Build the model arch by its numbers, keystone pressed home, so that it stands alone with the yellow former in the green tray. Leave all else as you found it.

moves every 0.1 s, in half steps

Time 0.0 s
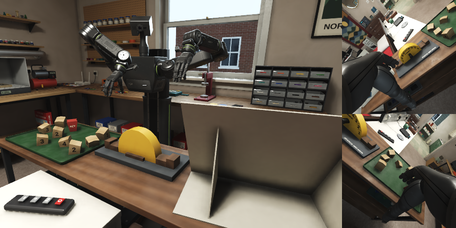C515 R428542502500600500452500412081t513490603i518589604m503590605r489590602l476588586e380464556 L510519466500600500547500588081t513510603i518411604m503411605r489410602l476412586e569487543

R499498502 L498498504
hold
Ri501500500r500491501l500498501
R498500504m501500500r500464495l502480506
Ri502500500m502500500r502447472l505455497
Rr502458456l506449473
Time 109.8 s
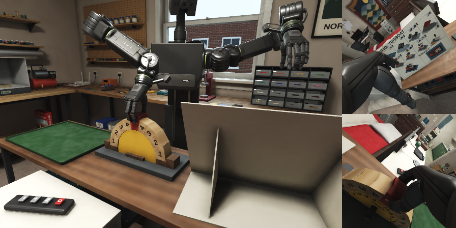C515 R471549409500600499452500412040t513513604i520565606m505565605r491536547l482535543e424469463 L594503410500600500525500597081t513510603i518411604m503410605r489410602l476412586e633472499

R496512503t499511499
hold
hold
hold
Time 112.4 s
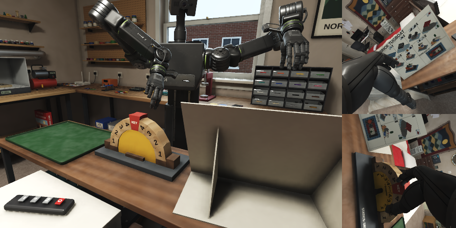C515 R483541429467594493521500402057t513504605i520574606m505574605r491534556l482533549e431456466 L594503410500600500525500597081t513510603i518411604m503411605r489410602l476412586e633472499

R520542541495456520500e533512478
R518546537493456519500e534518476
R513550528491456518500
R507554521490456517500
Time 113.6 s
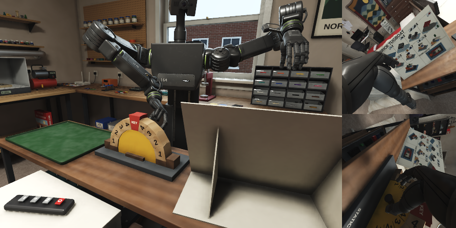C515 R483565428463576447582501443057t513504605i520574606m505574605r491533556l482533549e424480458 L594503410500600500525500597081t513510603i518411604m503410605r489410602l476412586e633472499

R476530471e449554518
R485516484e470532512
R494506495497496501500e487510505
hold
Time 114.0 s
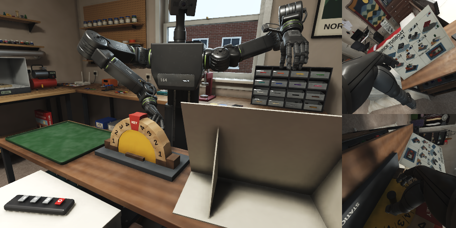C515 R480569424465573441587501450057t513504605i520574606m505574605r491533556l482533549e418487461 L593503410500600500525500597081t513510603i518411604m503410605r489410602l476412586e633472499

hold
hold
R492506489t500504500i500495500m500494500l501499501e486516506
R486512478499500497500t500509500i500490500m500489500e476532513
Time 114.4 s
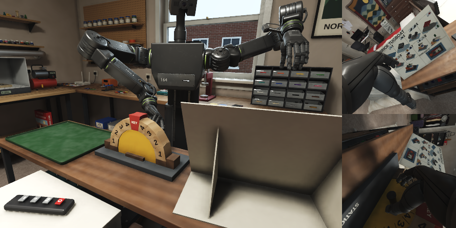C515 R480569424465573441587501450055t513505605i520573606m505573605r491533556l482533550e417487461 L594503410500600500525500597081t513510603i518411604m503410605r489410602l476412586e633472499

R483516472t500510500i500489500m500489500e471534515
R482516473t500509500i500495500m500495500e472534516
R484514477t500503500i500496500m500497500e481528511
R488510483t500499500i500498500m500499500e484524510
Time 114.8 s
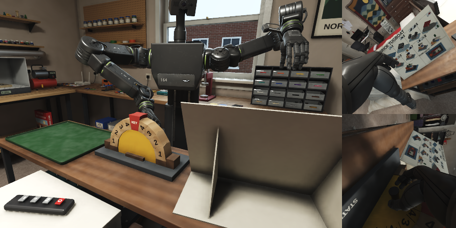C515 R477572419466573441587500450035t513515605i520563606m505563605r491533556l482532550e413493463 L593503410500600500525500597081t513510603i518411604m503411605r489410602l476412586e633472499

R492504489t500504499i500496499m500496499r500501499l500500499
Rt499502500i500499500m500499500r500501500
hold
Ri500501500
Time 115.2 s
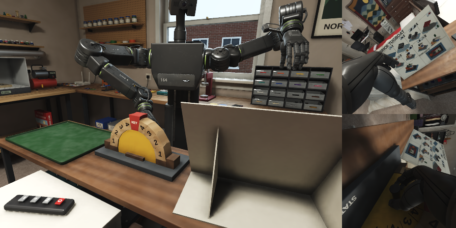C515 R476573417466573441587500450032t512517605i520561605m505561605r491534556l482533550e411494464 L594503410500600500525500597081t513510603i518411604m503410605r489410602l476412586e633472499

Rm500501500l500500501
hold
Rt500507499i500495500m500495500
Rm500495500
Rt500506500i500495500m500495500
Rt500504500i500495500m500495500
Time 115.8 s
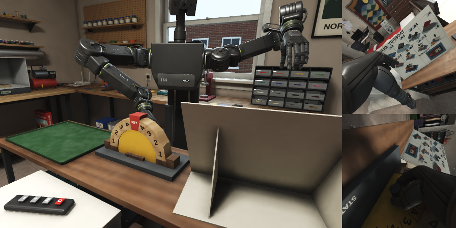C515 R476573417466573441587500450021t512523604i520556605m505556605r491534556l482533550e411494464 L593503410500600500525500597081t513510603i518411604m503410605r489410602l476412586e633472499

Rt500503500i500495500m500495500
Rt500502500i500495500m500495500
Ri500499500m500499500
Rt501506498i499498499m500498499r500500499l500500499
Rt501508498r500500497l501500498
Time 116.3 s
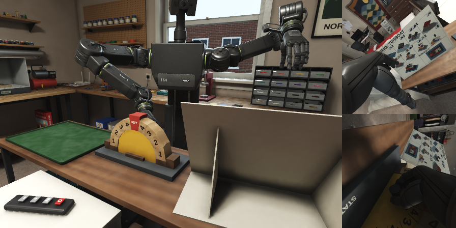C515 R476573417466573441587500450016t512524604i520553605m505553606r491534555l482533550e411494464 L593503410500600500525500597081t513510603i518411604m503411605r489410602l476412586e633472499

Rt501509498i499496499m500496498
R500500504t501508498l501500498
R504500511r500500498l500500498e496514503
R507500517r500500498l500500498e494518504
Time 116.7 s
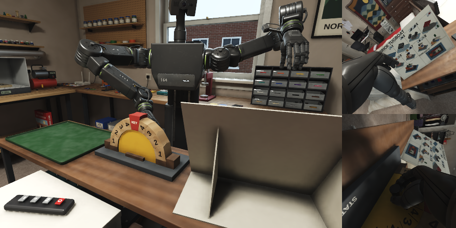C515 R477573418466573441587500450015t512525604i520553605m505553605r491534552l482533547e411495464 L594503410500600500525500597081t513510603i518411604m503411605r489410602l476412586e633472499

R509498522e491524505
R513498528r500500498l500501498e493528505
R518498536e492538507
R521500544e496538505
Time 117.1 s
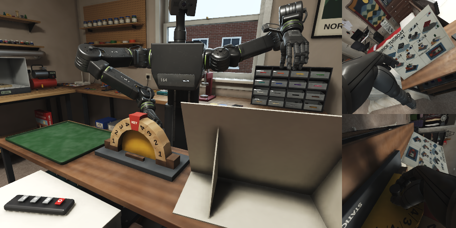C515 R479573422466573441587500450015t512525604i520553606m505553605r492534550l482534545e410499465 L593503410500600500525500597081t513510603i518411604m503410605r489410602l476412586e633472499

R525498550r500501499l500501499e503532499
R526498552
R525498550
R521498544
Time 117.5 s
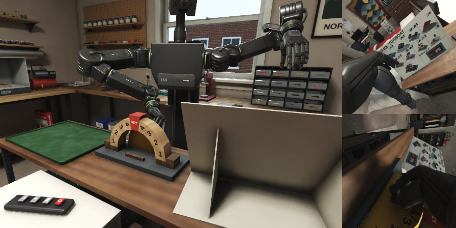C515 R484573430466573441587500450015t513525604i520553606m505553605r492535549l482534544e411504465 L594503410500600500525500597081t513510603i518411604m503410605r489410602l476412586e633472499

R518500537
R513498528
hold
hold
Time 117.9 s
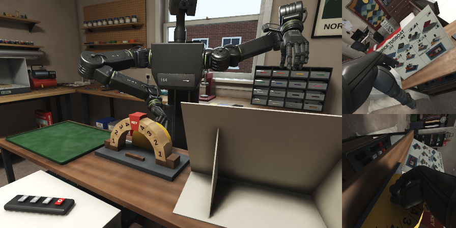C515 R486573434466573441587500450015t513525604i520553606m505553605r492535549l482534544e413507464 L593503410500600500525500597081t513510603i518411604m503410605r489410602l476412586e633472499

hold
hold
R499500502
hold
Rt500507499m500496499
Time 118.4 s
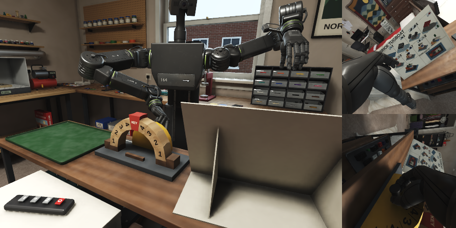C515 R486573434466573441587500450015t513525604i520553606m505553605r492535549l482534544e413507464 L593503410500600500525500597081t513510603i518411604m503411605r489410602l476412586e633472499

R499500502
hold
R499500502
hold
hold
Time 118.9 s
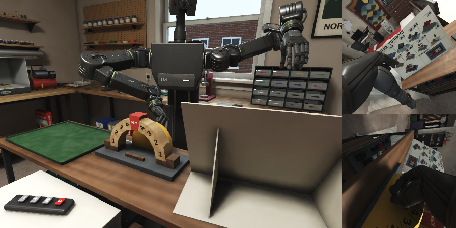C515 R486573434466573441587500450015t512525605i520553606m505553605r492535549l482534544e413507464 L593503410500600500525500597081t513510603i518411604m503410605r489410602l476412586e633472499

Rt500504499i500498499m500498499
R499498502t501500500i500501500m500499500
R499496502t500499500m500501500
Rt500498500i500502500m500502500
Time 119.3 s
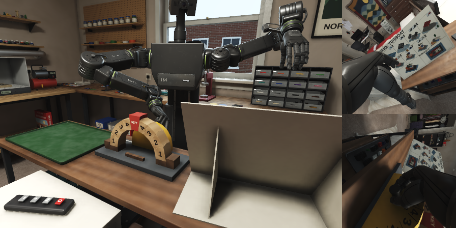C515 R486573434466573441587500450018t512523605i520554606m505554606r492535549l482534544e413507464 L593503410500600500525500597081t513510603i518411604m503410605r489410602l476412586e633472499

R499496502t500498500i500502500m500503500
R500492504t500497500i500503500m500503500
R504480511501500498500t500493500i500508500m500508500r500500502l500499502
R508466520506500496500t500489500i500512500m500512500r500499504
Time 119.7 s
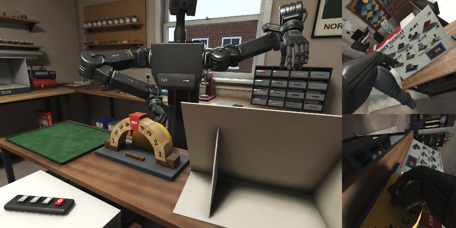C515 R486571435466573441587500450026t512520605i520558606m505558606r492535550l482534545e413506464 L593503410500600500525500597081t513510603i518411604m503411605r489410602l476412586e633472499

R510458520518500491500t501486500i500515500m500515500r500499504e493458501
R508454520529502485500m500510500r500499504l500500501
R505456513535506479500t500494499r500500502l500500501
R504458511535512477500l500500501
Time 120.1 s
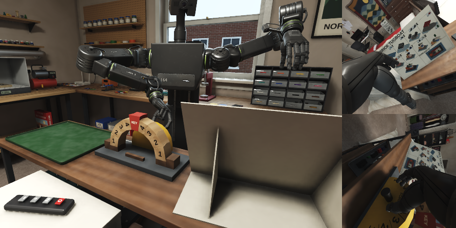C515 R488565438471582451586500449053t513506605i520572606m505572606r492534555l481533547e411499465 L594503410500600500525500597081t513510603i518411604m503411605r489410602l476412586e633472499

R501464507530522479500r500500501l501500501
R502470505524532483500l501500501
R501476503521540484500l500500501e510488494
R500478500519542485500l500500501
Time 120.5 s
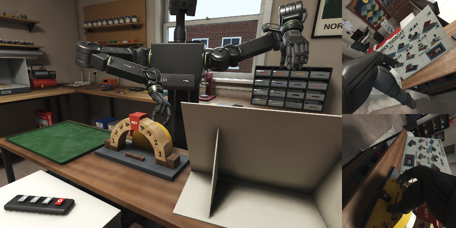C515 R489560439475592469577500437054t512506604i520573606m505573606r492534556l482533548e410496466 L593503410500600500525500597081t513510603i518411604m503411605r489410602l476412586e633472499

R499478497517544484500l500500501
R496476498515544483500l500500501e512488494
R496478498513544482500e515464492
R495478496513544482500e517446493
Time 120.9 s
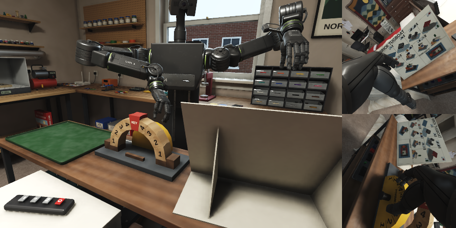C515 R489557439479596484559499419054t512506604i520573606m505573606r492534556l482533549e411493465 L593503410500600500525500597081t513510603i518411604m503410605r489410602l476412586e633472499

R494480495511544481500e518440495
R493480492511546481500e514448498
R491480491510546480500e511452501
R491480491508544479500e507462503
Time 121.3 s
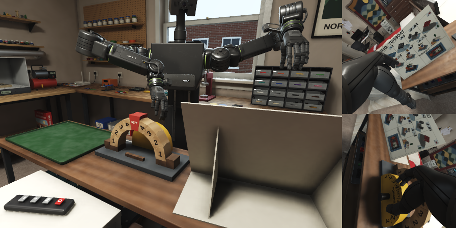C515 R488554438487599495537500407054t512506604i520573606m505573606r492534556l482533549e413484464 L594503410500600500525500597081t513510603i518411604m503411605r489410602l476412586e633472499

R489482490506544478500e506460505
R487484489504544478500e505466507
R488486488503546484500e518458500
R487490485501548489500e534450494
